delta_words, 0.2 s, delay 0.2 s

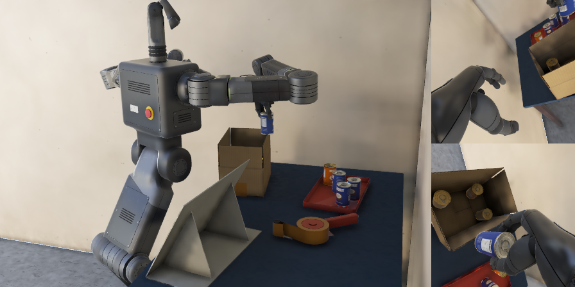R 186 508 1962, 29 94 -17, -26 24 93, 47, tips 15 15 124, 24 78 125, 6 77 126, -10 43 56, -22 42 51. L -57 478 2285, 17 98 -1, -98 17 7, 75, tips 15 -2 124, 24 -92 125, 6 -91 125, -10 -40 66, -21 -39 59. Base. Camera 1592, -1 30 95, 100 4 0

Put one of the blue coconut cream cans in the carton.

R left 52 down 69 away 19 cw 1 tipleft 1 close 15t502523495i498487498m501488497r500500500l501499501 L left 1 away 1 tipaway 0 open 1t500500500i500500500m500500500r500500500l500500500
